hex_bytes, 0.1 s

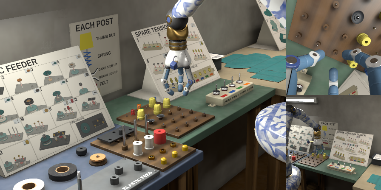R 105 491 1465, 1 100 0, -73 1 69, 36, tips 0 -26 147, 22 13 146, -22 13 147. Base. Camera 582, -1 32 95, 100 4 0

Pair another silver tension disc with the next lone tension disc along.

90381C81A7FC7FF80DBE1800800800800800800800800800800800800
